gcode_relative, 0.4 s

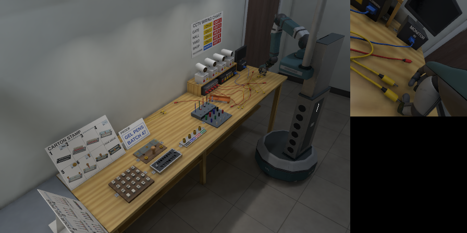R 488 -123 5, -1 -3 -100, 97 -26 0, 11, tips 17 28 106, 17 66 107, 6 43 74. Base. Camera -896 1890 1243, 67 -45 -59, -59 -80 -6

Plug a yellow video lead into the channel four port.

G91 G1 X0.0 Y13.2 Z-6.5 A0.1 B0.2 C1.5 S11.1
